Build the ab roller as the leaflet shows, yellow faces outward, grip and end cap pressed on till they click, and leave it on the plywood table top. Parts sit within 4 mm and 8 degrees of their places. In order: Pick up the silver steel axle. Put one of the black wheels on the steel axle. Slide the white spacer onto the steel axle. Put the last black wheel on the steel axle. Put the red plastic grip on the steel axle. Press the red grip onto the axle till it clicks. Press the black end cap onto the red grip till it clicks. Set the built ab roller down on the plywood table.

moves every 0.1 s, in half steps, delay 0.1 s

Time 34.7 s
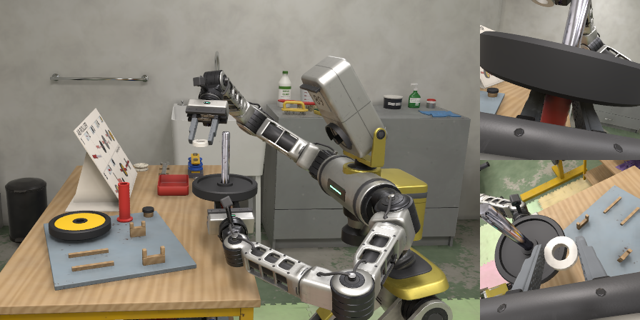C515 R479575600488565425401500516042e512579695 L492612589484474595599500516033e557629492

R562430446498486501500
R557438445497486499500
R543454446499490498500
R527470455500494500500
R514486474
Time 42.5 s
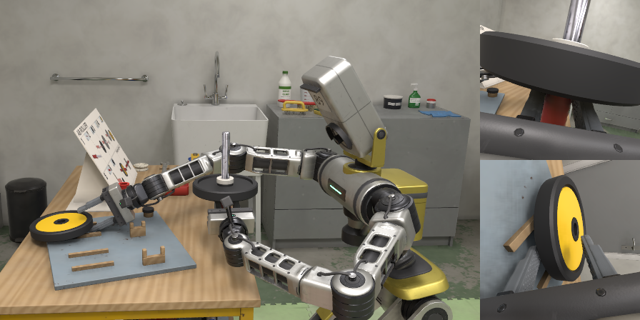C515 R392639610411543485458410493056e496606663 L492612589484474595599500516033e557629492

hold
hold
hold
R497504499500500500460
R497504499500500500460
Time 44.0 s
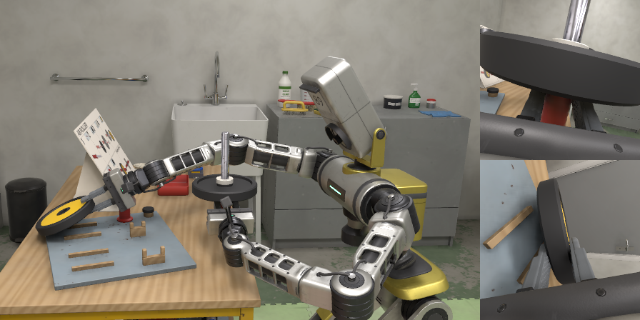C515 R395624610411542482459409492026e498595669 L492612589484474595599500516033e557629492

R555404489497478507500
R561404487497474509500
R566408487497472509500
R570412486497470509500
R573412487495468511500
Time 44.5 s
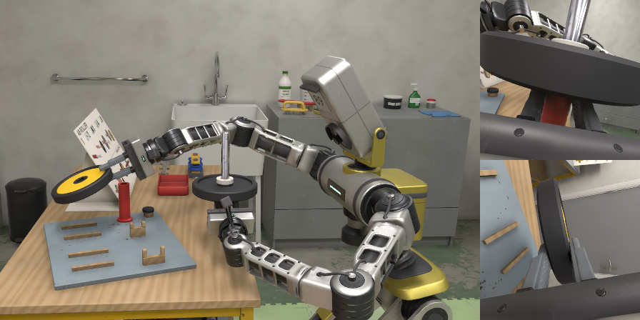C515 R411600607415536462467407485026e505585685 L492612589484474595599500516033e557629492

R577414489493468512500e533476552
R583418490492466510500
R587422489492466510500
R589426493492464510500
R592430493492464510500
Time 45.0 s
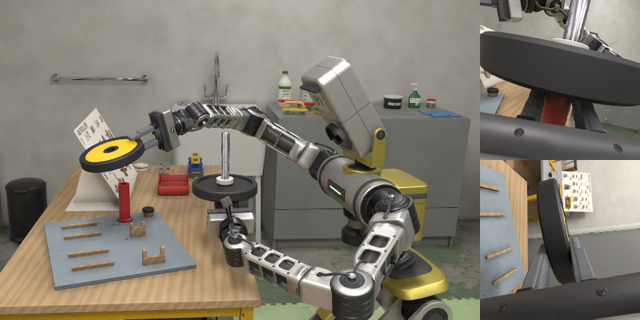C515 R434578604428526435480404482026e513582699 L492612589484474595599500516033e557630492

R594434496490464510500
R598440499488464508500
R600448502488464508500
R603454502487464509500
R607464505486466507500e520524533
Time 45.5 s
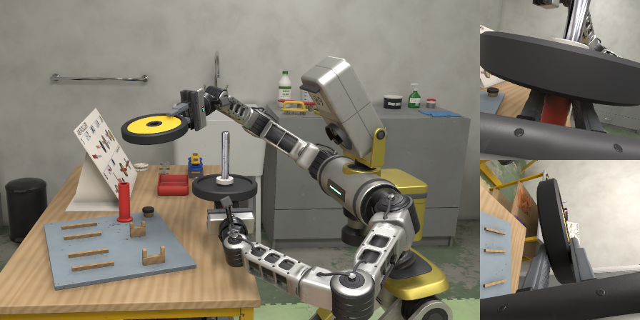C515 R458564604450517415492401486026e518586707 L492612589484474595599500516033e557630492

R611472507487466506500
R613484506486466505500
R605500501486468505500
R583510490488476503500
R551512472493484500500
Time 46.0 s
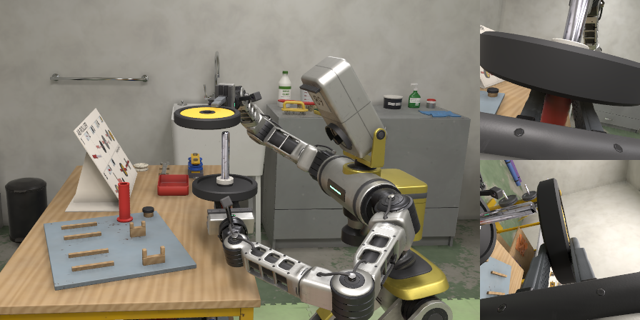C515 R487559605479504402500400496026e522594716 L492612589484474595599500516033e557630492

R526508470496492501500
R510504483
hold
hold
hold
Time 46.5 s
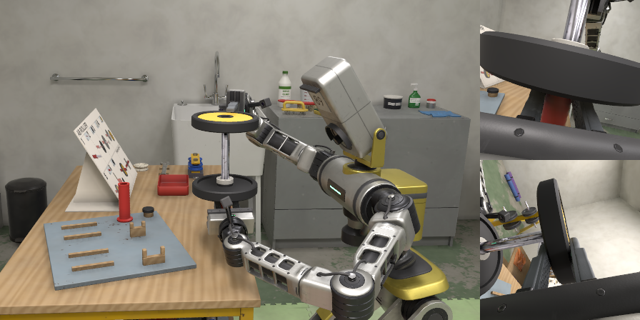C515 R494561600486501401501400499026e521595715 L492612589484474595599500516033e557630492

R502506503497500499500
R504512507
R503514505499500498500
R501514502499498498500
R502514499
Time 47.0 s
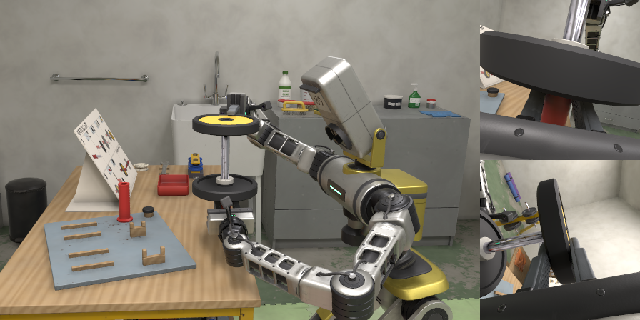C515 R495564601487500401499400500026e522598716 L492612589484474595599500516033e557630492

R501512497
R501510497
R499510498
R500506500
hold
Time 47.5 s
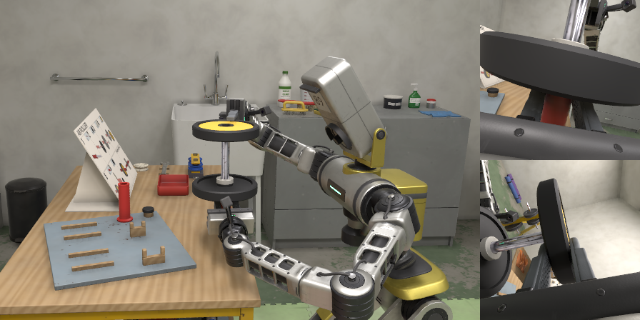C515 R495567601487500401499400500026e522599717 L492612589484474595599500516033e557630492

hold
R501524502e510506510
R501550502
R501570502498502501500
R502578499500502500500
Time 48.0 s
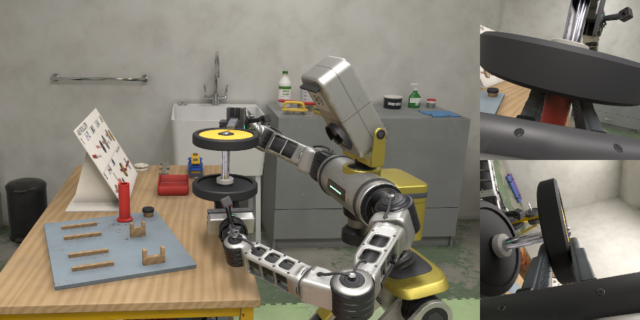C515 R495577601486499401500400501026e525602719 L492612589484474595599500516033e557629492

R502576499
R500568500
R501552502
R501534502
R502516499
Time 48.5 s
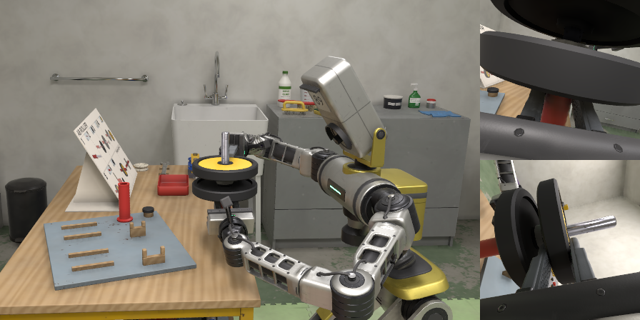C515 R495592601486500401500400500026e527609721 L492612589484475595599500516033e557629492

hold
hold
hold
R501498502500500500510
R501498502500500500507
hold
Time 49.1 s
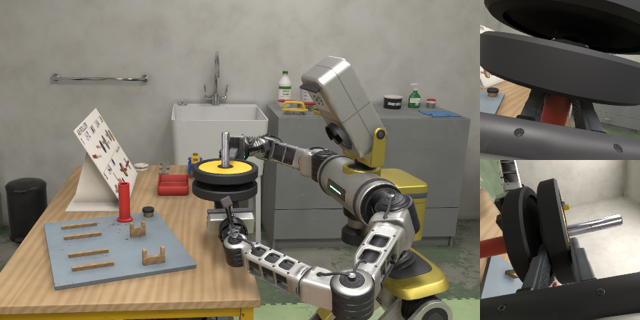C515 R495594601486500401499400500026e527610721 L492612589484474595599500516033e557629492

hold
R502500506
R505500521
R505502543
R504502563501502497500
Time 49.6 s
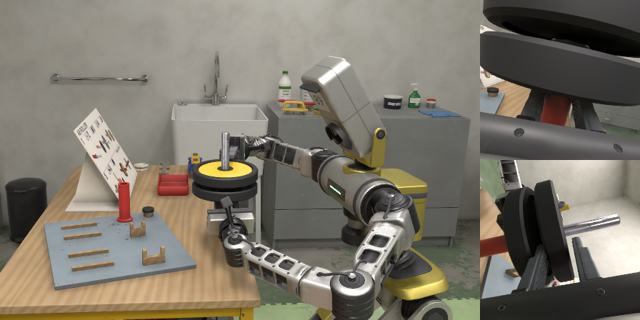C515 R496593604486500401499400500033e531612724 L492612589484474595599500516033e557629492

R492504563502506489500
R470510552504510478500
R452516540504514471500
R448518533504516466500
R447518529504518466500
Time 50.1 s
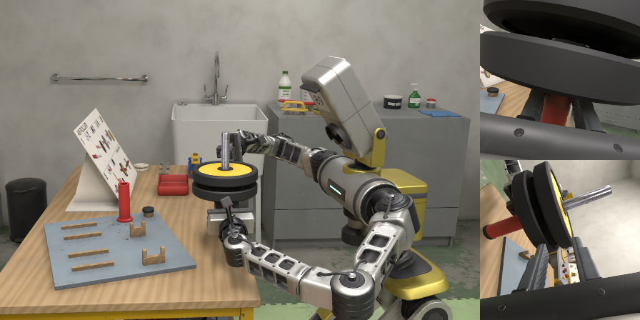C515 R488596619477506403482402498033e541611729 L492612589484474595599500516033e557629492

R448520526502518467500
R448520526502516467500
R448520526502516467500
R446520524499518467500
R449520525499518467500
